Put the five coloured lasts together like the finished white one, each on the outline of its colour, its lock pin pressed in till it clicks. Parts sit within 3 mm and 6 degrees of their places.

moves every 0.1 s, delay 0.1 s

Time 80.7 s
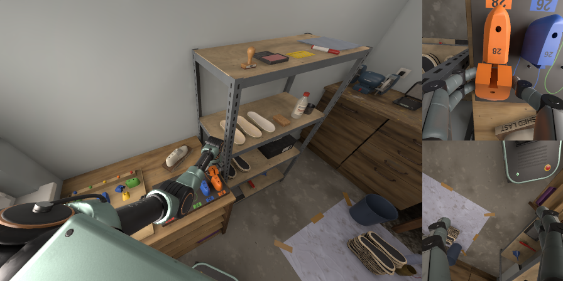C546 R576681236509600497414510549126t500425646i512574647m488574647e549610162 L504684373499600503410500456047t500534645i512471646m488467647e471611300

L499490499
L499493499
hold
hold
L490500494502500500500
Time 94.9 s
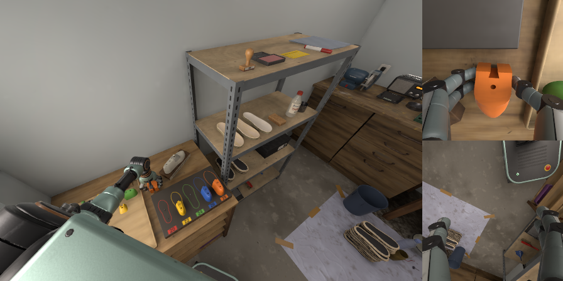C546 R577681236510600497414510549126t500425646i512574647m488574647e549610162 L415702358500600500412500453049t500534645i512470646m488466646e410615284

L509470489
L518467480500499500500
L528472469
L537480460
L546487462500499500500
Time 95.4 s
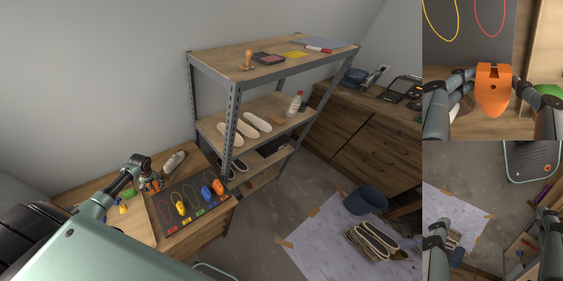C546 R577681236510599497414510549126t500425646i512574647m488574647e550610163 L424688348500600500412500452049t500534645i512470646m488466646e402613275

L554491473
L561491487501499500500
L561491502
L561491514500499500500
L561492521
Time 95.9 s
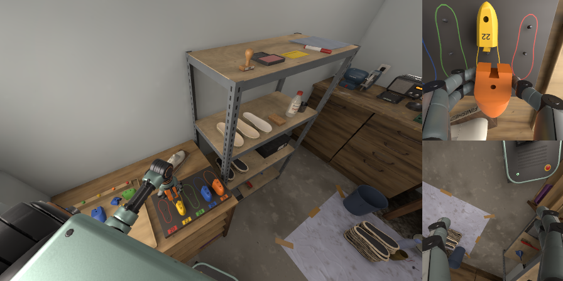C546 R577681237510599497414510549126t500425646i512574647m488574647e549610163 L456683341500600501413500451049t500534645i512471646m488466646e426626267

L557492525500499501500
L555492527
L555492528501499500500
L554492529
L550493527501499500500
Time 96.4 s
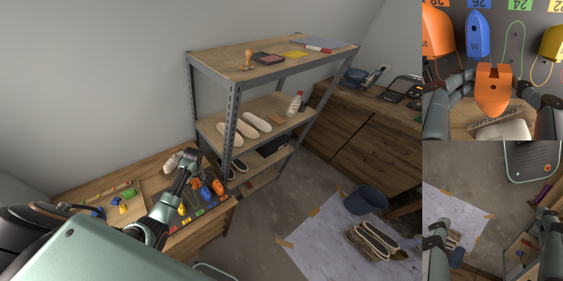C546 R576681236510600497414510549126t500425646i512574647m488574647e549610163 L483680354499600501414499449049t500534645i512471646m488466646e453626278

L546495525
L535499519
L528501515
L516502508
L507500503
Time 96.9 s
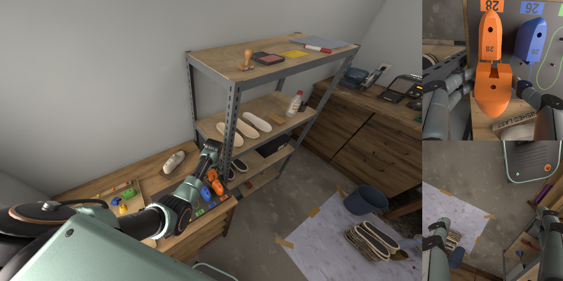C546 R576681236509600497414510549126t500425646i512574647m488574647e549610162 L504680365498600501414499449049t500534645i512471646m488466646e471616292

hold
L498499499501500500500
hold
L499499499
L500499500
L500501500501500500500
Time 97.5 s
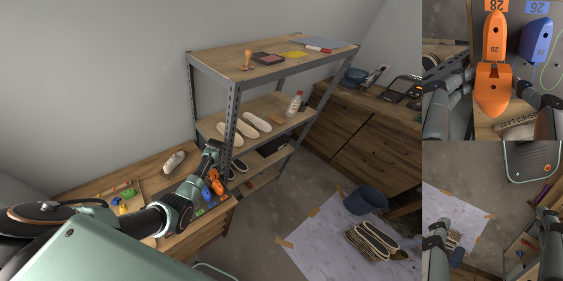C546 R576681236509600497414510549126t500425646i512574647m488574647e549610162 L504680365498600502414500449049t500534645i512471646m488466646e471616292

L500502500
L500504499
L500504499
L500503498
L500502498
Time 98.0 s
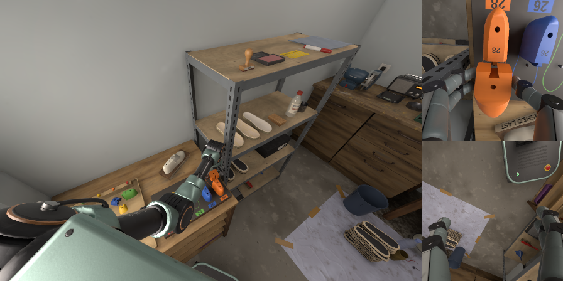C546 R576681236509600497414510549126t500425646i512574647m488574647e549610162 L505682366498600503414500449049t500534645i512471646m488466646e471616292

L500502498
L499503499
L499505499
L500507498
L500508498
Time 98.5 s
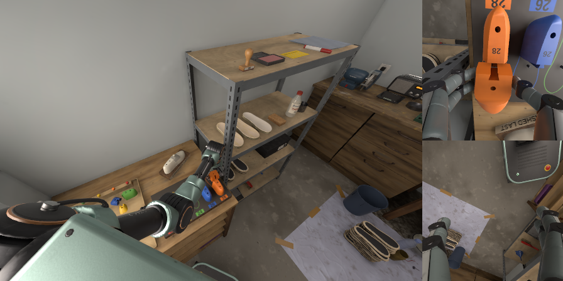C546 R576681236510600497414510549126t500425646i512574647m488574647e549610163 L505684366498600503414500449048t500534645i512471646m488466646e472616293

L499498499
hold
L500497498
hold
hold
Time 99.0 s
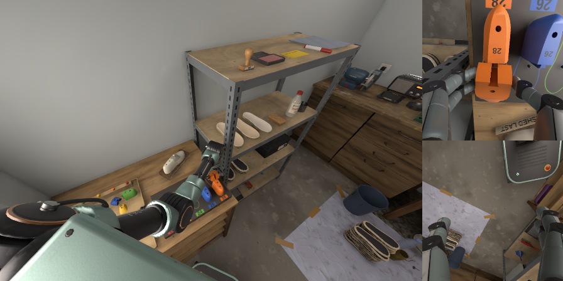C546 R576681236509600497414510549126t500425646i512574647m488574647e549610162 L505684365498600503414500449047t500534645i512471646m488467646e471616292

hold
L499495499
L499492499
L499491499
L499491499
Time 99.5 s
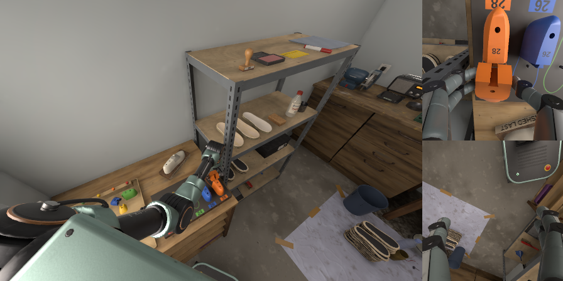C546 R576681236509600497414510549126t500425646i512574647m488574647e549610162 L505683365498600503414500449047t500534645i512471646m488467646e471616292

L499493499
L500496499
hold
hold
L493501505502502501500
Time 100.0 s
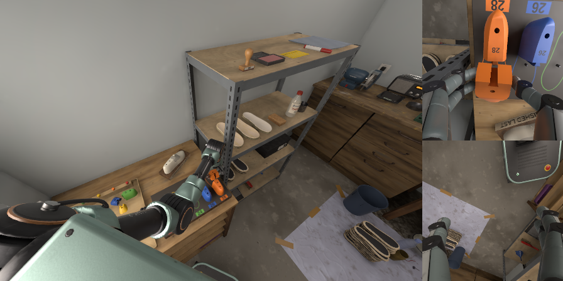C546 R576681236509600497414510549126t500425646i512574647m488574647e549610162 L505680365498600503414500449047t500534645i512471646m488467646e472616292

L485503511505504502500
L477506517508507503500
L472508521509509503500
L466511526511511504500
L462514530514512504500
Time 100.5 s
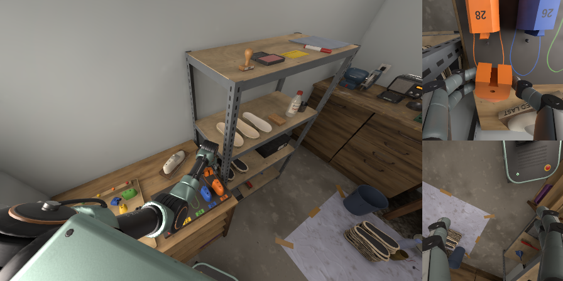C546 R576681236509600497414510549126t500425646i512574647m488574647e549610162 L495684374495599515409502459047t500534645i512471646m488467646e467617293

L460518532515513504500
L461520531515513503500
L465523527514512502500
L473523520511510501500
L482523513507506501500
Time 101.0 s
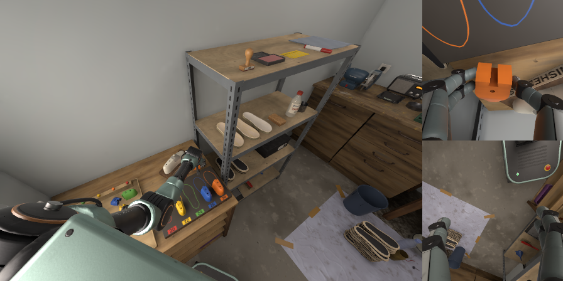C546 R577681236510600497414510549126t500425646i512574647m488574647e549610162 L475696392497591541402504483047t500534645i512471646m488467646e454619296

L491519507
L497511502
hold
Li500520495
hold
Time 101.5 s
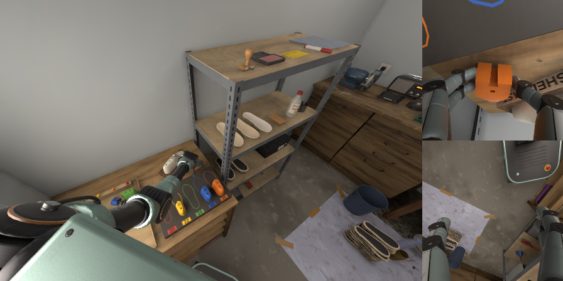C546 R576681236510600497414510549126t500425646i512574647m488574647e549610162 L472702394497590543401504485047t500534645i512471646m488467646e453617299

L500499499
hold
L500500500
L501502499
L501503499
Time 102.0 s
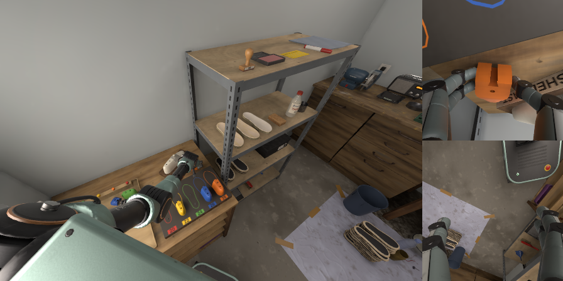C546 R576681236510600497414510549126t500425646i512574647m488574647e549610162 L472703394497590543401504485047t500534645i512471646m488467646e454616299

L500503499
L499503499
L499503499
L500503499
L500498499
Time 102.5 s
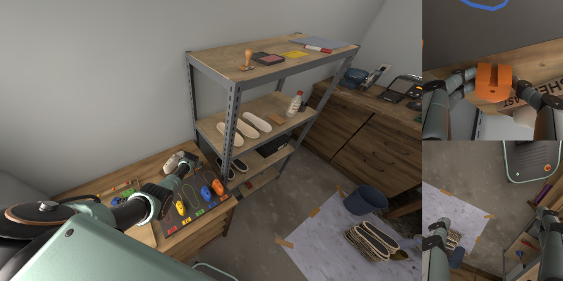C546 R576681236510600497414510549126t500425646i512574647m488574647e549610163 L472705395497590543401504485047t500534645i512471646m488467646e455615301

hold
hold
hold
hold
L499499498
Lt500483496i500513497m500513497
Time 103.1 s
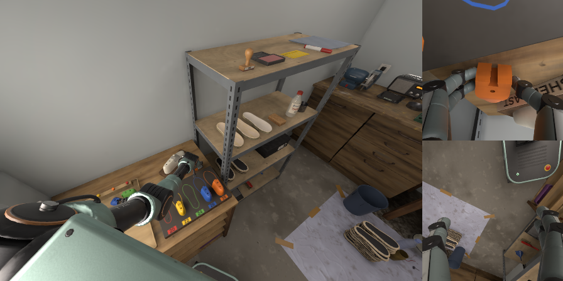C546 R576681236510600497414510549126t500425646i512574647m488574647e549610162 L472704394497590543401504485047t500534645i512471646m488467646e454615301

Lt500497500i500502500m500502500
Lt500501500i500499500m500499500
Lt500502500i500498500m500498500
Lt500503500i500497500m500497500
Lt500506500i500491500m500494500
Lt500510500i500487500m500490500
Lt500508500m500492500
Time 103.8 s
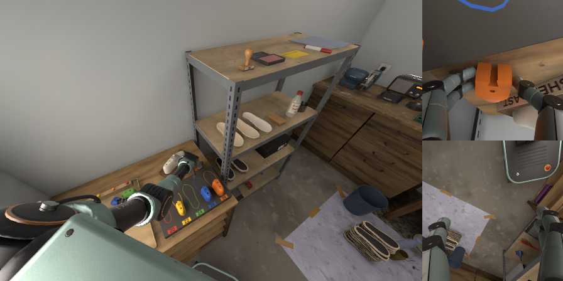C546 R576681236510600497414510549126t500425646i512574647m488574647e549610162 L472704394497590543401504485060t500540645i512464646m488462646e454615301

Lt500504500
hold
L500498499
L500497498
L500495497
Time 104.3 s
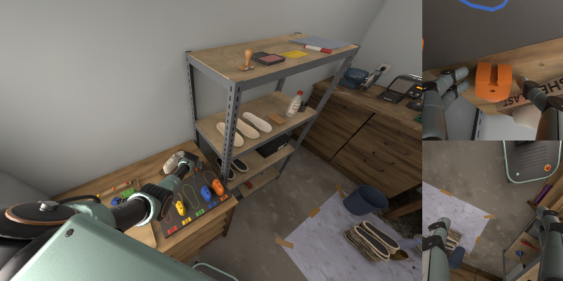C546 R576681236510600497414510549126t500425646i512574647m488574647e549610162 L472704394497590543401504485073t500545645i512456646m488455646e454616300

L500492495
L500488494
L500484492
L500482491
L500480490
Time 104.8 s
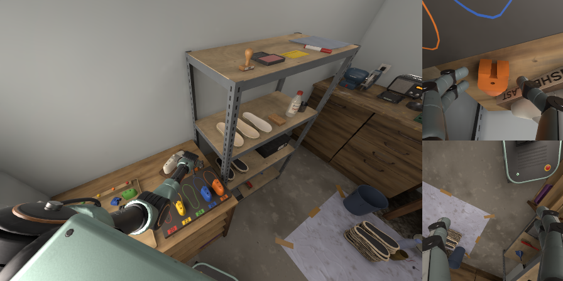C546 R576681236510600497414510549126t500425646i512574647m488574647e549610162 L472699391497590543401504485073t500545645i512456646m488455646e452619295

L500480490
L500483491
L501487493
hold
L500497499
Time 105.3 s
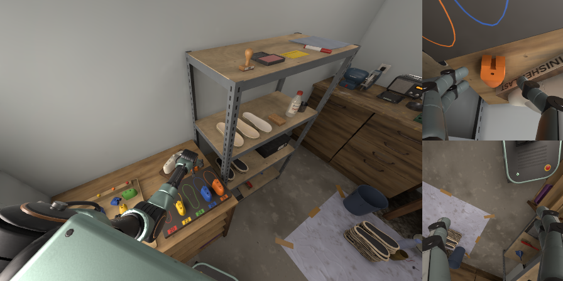C546 R577681237510600497414510549126t500425646i512574647m488574647e549610163 L473690387497590543401504485073t500545645i512456646m488455646e450623288

hold
hold
L494495494t500498500i500502500m500502500
L488492487t500492500i500506500m500506500
L482493479500498500500t500496500i500503500m500503500
L477495474501496500500t500501500i500500501m500501500
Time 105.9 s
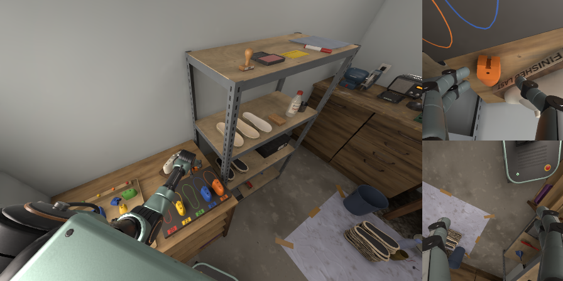C546 R576681236509600497414510549126t500425646i512574647m488574647e549610162 L468688383497590543401504484064t500540645i512459646m488459646e445625283

L472497469500494500500t500503500i500498500m500499500
L469499466500493500500
L471501468500494500500m500499500
L474502471500494500500
L480503477500496500500
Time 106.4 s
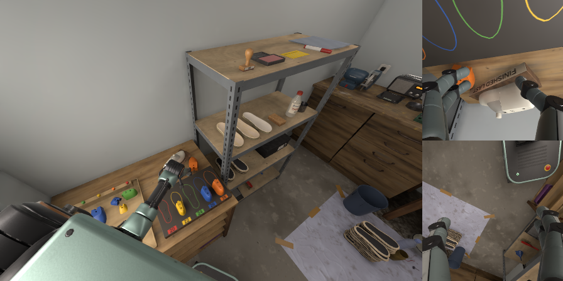C546 R577681237510600497414510549126t500425646i512574647m488574647e549610163 L455688368492590543404504474068t500543645i512457646m488458646e434627270

L484504482500497500500
L491502490
hold
hold
hold
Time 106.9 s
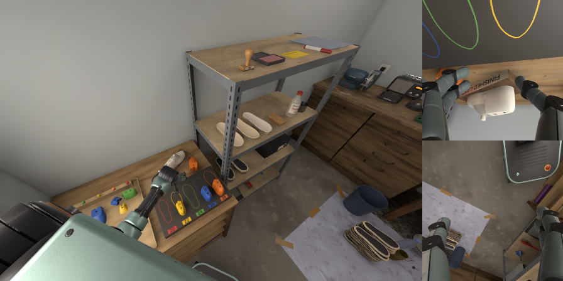C546 R577681237510600497414510549126t500425646i512574647m488574647e549610163 L449689362491590543405505470069t500543645i512457646m488458646e427626264

hold
B500500499
B502500489
B506500472
B510501457
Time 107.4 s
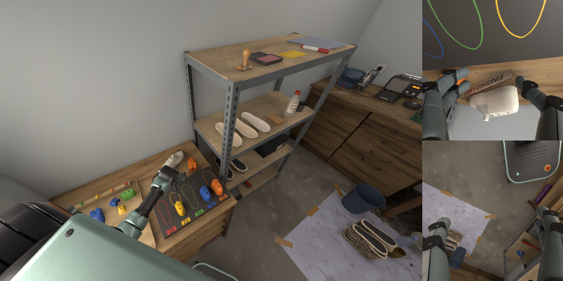C546 R577681237510600497414510549126t500425646i512574647m488574647e550610164 L450689363491590543405505470069t500543645i512457646m488458646e427626263

B510501453
B508500463
B504500481
B503501485
B505501474
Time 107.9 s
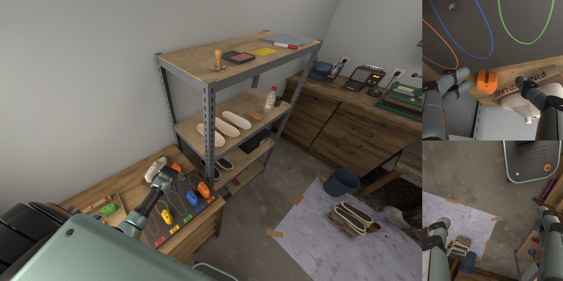C546 R576681236509600497414510549126t500425646i512574647m488574647e549610162 L449689362491590542405504470069t500543645i512457646m488458646e426626262

L499499498 B509501460
B510502455
B509502461
B505501478
hold
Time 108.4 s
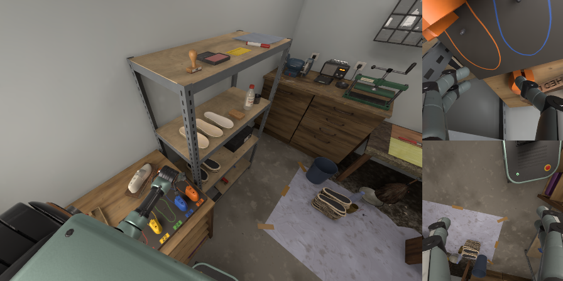C546 R576681236509600497414510549126t500425646i512574647m488574647e549610162 L449689362491590542405504470069t500543645i512457646m488458646e426626262

hold
hold
hold
hold
hold
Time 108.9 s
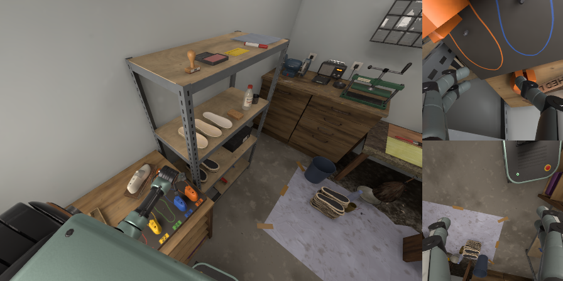C546 R577681237510600498414510549126t500425646i512574647m488574647e550610163 L449689363491590543405504470069t500543645i512457646m488458646e427626264

hold
hold
hold
L490501504495499499500
L480503510489498497500
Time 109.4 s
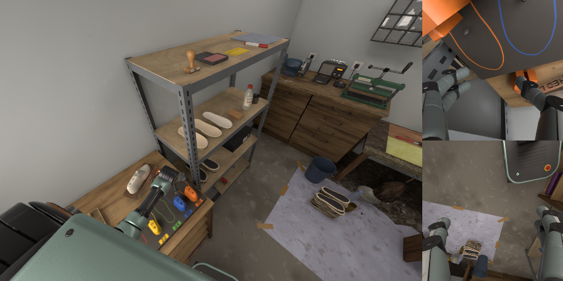C546 R577681237510600497414510549126t500425646i512574647m488574647e549610163 L448690363491591540405504470069t500543645i512457646m488458646e426626266

L469504515485496496500
L463506518482495495500
L461506520480495495500
L463505518481496495500
L469504514485497495500
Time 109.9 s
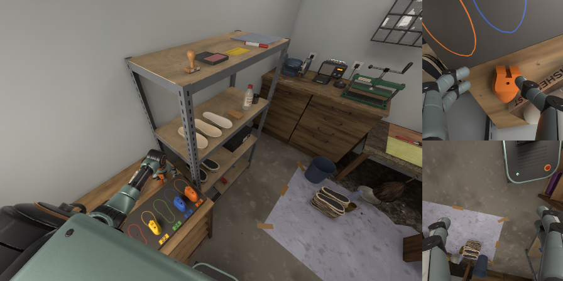C546 R577681236510600497414510549126t500425646i512574647m488574647e550610162 L430693371497600509408501462069t500543645i512457646m488458646e420617290

L477504509491497497500
L488503504496499499500
hold
hold
hold
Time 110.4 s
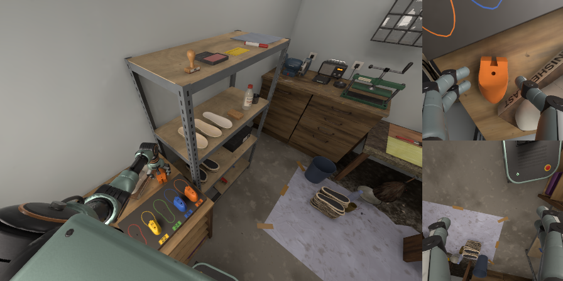C546 R577681236510600497414510549126t500425646i512574647m488574647e549610162 L424695374500600500408500460069t500543645i512457646m488458646e421613298

hold
L500499499
L500503499500499500500
L500509498
L501514498
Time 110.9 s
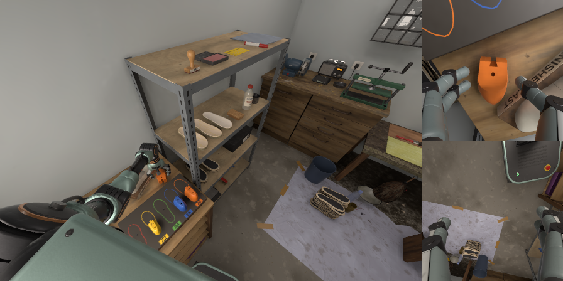C546 R577681236510600497414510549126t500425646i512574647m488574647e549610163 L424696374500600500409500459069t500543645i512457646m488458646e421613298

L501517499
L501515499
L500512499
L500506499
hold
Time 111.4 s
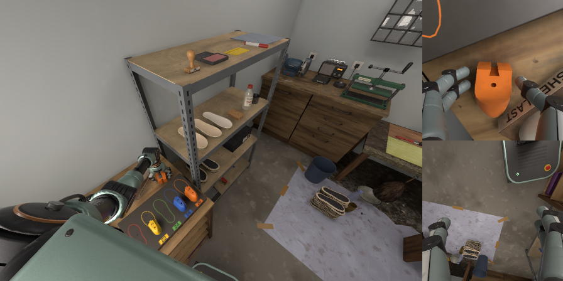C546 R577681236510600497414510549126t500425646i512574647m488574647e549610162 L424704374500600500409500459069t500543645i512457646m488458646e425612301

L500499499
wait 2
Lt500495500i500505500m500505500
hold
Lt500495500i500505500m500505500
Lt500495500i500505500m500505500
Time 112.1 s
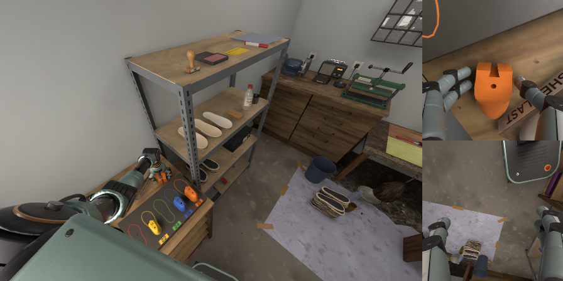C546 R577681236510600497414510549126t500425646i512574647m488574647e549610162 L424704374500600500409500459061t500539645i512461646m488462646e426612302

Lt500495500i500505500m500505500
Lt500495500i500505500m500505500
Lt500501500i500505500m500499500
Lt500501500i500505500
Li500505500
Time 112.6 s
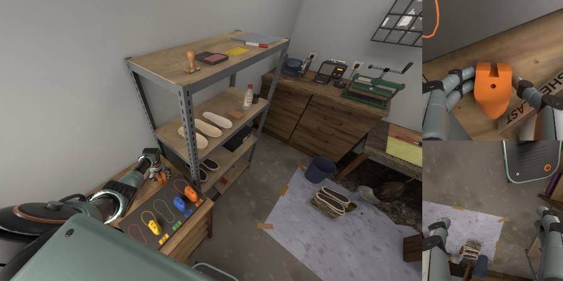C546 R577681236510600497414510549126t500425646i512574647m488574647e549610163 L424704374500600500409500459054t500537646i512468647m488464647e426612302

Lt500499500i500501500m500501500
Lt500488498i500507499m500509499
Lt500477494i500514496m500517497
Lt500471491i500520494m500521495
Lt500473492i500520494m500521495
L501496499t500472492i500522494m500523495
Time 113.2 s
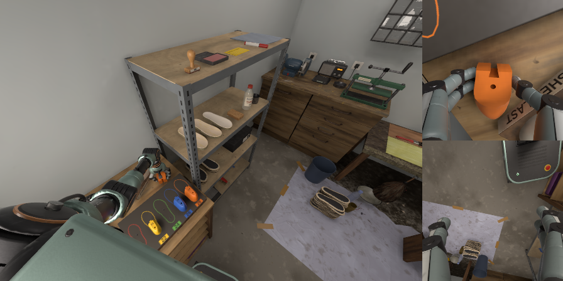C546 R577681236510600497414510549126t500425646i512574647m488574647e549610163 L424704374500600500409500459049t500534645i512470646m488465646e426612302

L501491499
L505484497
L511476494
L519466491
L525458489500499500500
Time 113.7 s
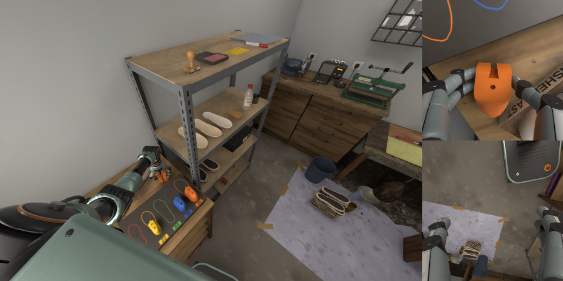C546 R577681236510600497414510549126t500425646i512574647m488574647e549610162 L426699373500600500409500459049t500533645i512470646m488465647e423614297

L529456488
L531456488500499500500
L528462490500499500500
L522471492
L515481494499499500500
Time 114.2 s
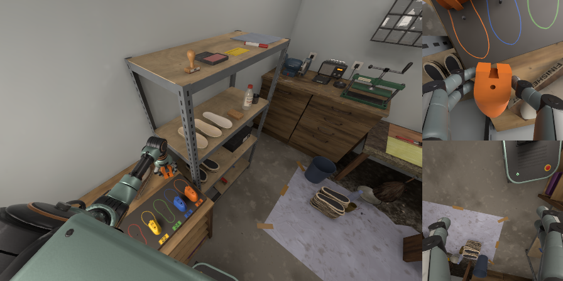C546 R577681236510600497414510549126t500425646i512574647m488574647e549610163 L442676367500600501409500458049t500533645i512470646m488465647e421617290

L507491496
hold
hold
hold
hold
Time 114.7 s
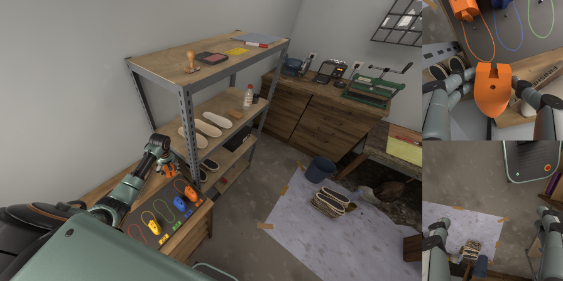C546 R577681236510600497414510549126t500425646i512574647m488574647e549610162 L444673366499600500410499457049t500533645i512470646m488465647e422618290

hold
L501498499
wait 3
B499500505
B497499518
B493498535
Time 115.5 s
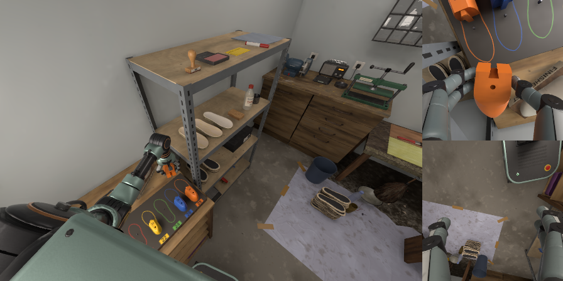C546 R576681236509600497414510549126t500425646i512574647m488574647e549610162 L444673366500600500410499457049t500533645i512470646m488465647e422618290

B490496550
L499498497501500499500 B488496559
B488496563
B489497557
B491497545
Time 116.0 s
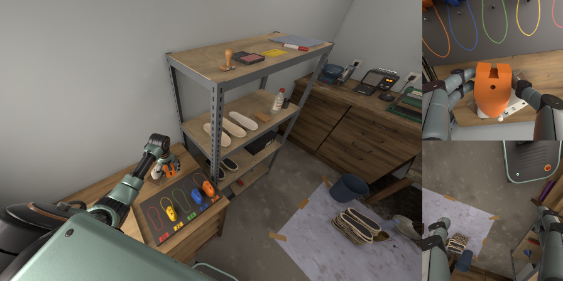C546 R577681236510599497414510549126t500425646i512574647m488574647e548610162 L445673366500600500410500457049t500533645i512470646m488465647e423618292

B495498528
L502499501500500501500
hold
hold
hold
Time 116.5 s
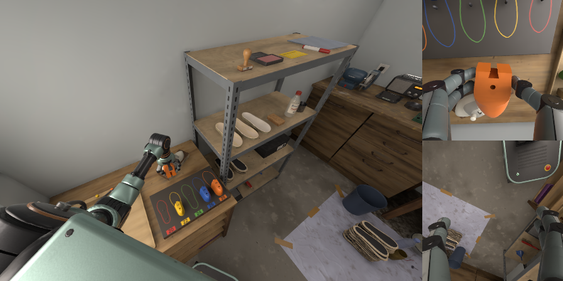C546 R576681236510600497414510549126t500425646i512574647m488574647e549610162 L444673366500600500410500457049t500533645i512470646m488465647e422618290

hold
hold
hold
hold
hold
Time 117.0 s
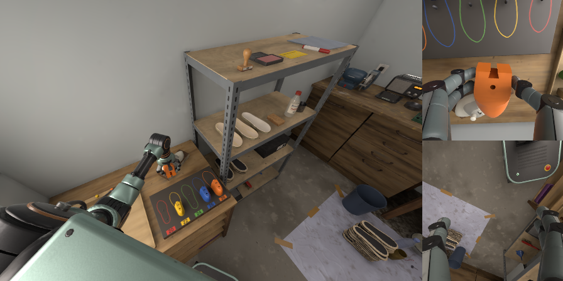C546 R577681236510600497414510549126t500425646i512574647m488574647e549610163 L444673366500600500410500457049t500533645i512470646m488465647e422618290

hold
L510499499
L522500498501499500500
L535501498501498500500
L544502498501498501500
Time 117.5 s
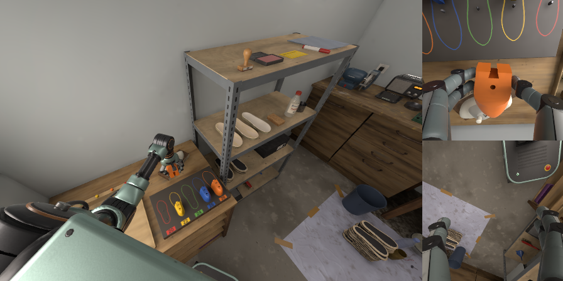C546 R577681236510599497414510549126t500425646i512574647m488574647e550610162 L451673366500600500410500456049t500533645i512470646m488465647e426619290

L554503498501497501500
L561504498501497501500
L565505498501497500500
L564505498501497500500
L557505498501497501500
